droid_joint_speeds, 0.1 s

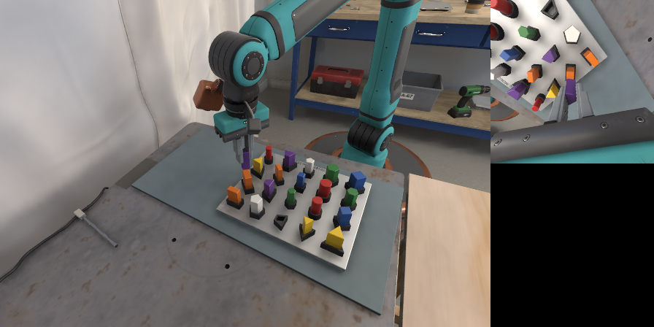R joints 15 5 104 -1 71 98, 672 -164 871, 0 -1 -100, 92 -39 1, 15. Camera 1021 135 1244, -58 -49 -65, -61 79 -6

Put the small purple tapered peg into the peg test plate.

[-0.37, 0.06, -0.05, -0.04, -0.01, 1.76, 1.00]
